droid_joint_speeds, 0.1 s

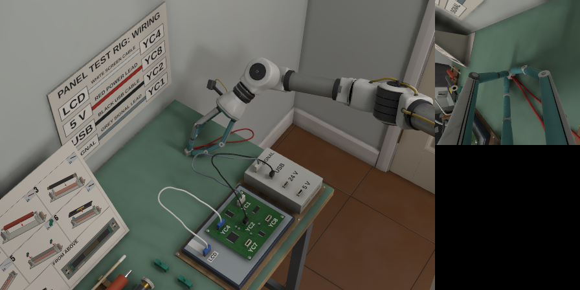R joints 51 40 -50 50 -72 56 -74, 760 -219 21, 43 64 -64, -35 -54 -77, 8, tips 0 -2 198, 14 5 199, -13 5 199. Torso joints 389. Base. Camera 172 761 1437, 29 -56 -78, -89 -46 0

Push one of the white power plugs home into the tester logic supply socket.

[0.00, -0.01, 0.01, -0.04, 0.01, 0.02, -0.04, 1.00, 0.000, 0.000, 0.000, 0.000, 0.000, 0.000, 0.000, 0.000, 0.000, 0.000, 0.000, 0.000, 0.00]
